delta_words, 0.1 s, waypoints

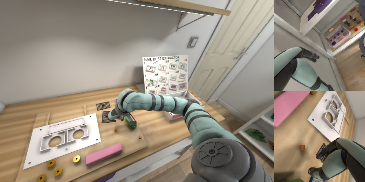R -46 470 318, 24 92 31, -96 27 -4, 15, tips 13 20 104, 13 59 105, 6 37 62. L -256 856 -302, 0 100 0, 59 0 -80, 81, tips 13 10 103, 18 -89 104, 3 -89 105. Base. Head -37 31. Camera 1325, 7 63 77, 99 -11 0

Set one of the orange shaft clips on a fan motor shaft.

R left 3 up 1 near 8 tipaway 4 cw 5 open 1t500499500i500500500m500500499 L right 0 tipaway 0 B500500500 E504502
